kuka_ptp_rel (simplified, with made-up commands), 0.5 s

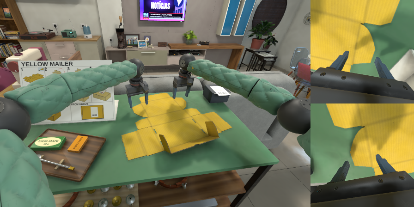R joints 103 3 -99 45 -73 92 -160, 1005 84 40, -2 5 -100, -36 93 5, 79. L joints 120 41 -121 81 115 -81 53, 908 331 39, 2 -5 -100, -36 93 -5, 78. Torso joints 447. Camera 249 258 498, 82 -2 -57, -1 -100 3

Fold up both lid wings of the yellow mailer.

R: PTP_REL {A1 -0.14, A2 -0.04, A3 -0.02, A4 -0.01, A5 -0.07, A6 -0.15, A7 0.00}
L: PTP_REL {A1 0.05, A2 0.00, A3 -0.01, A4 0.06, A5 -0.01, A6 0.00, A7 0.06}
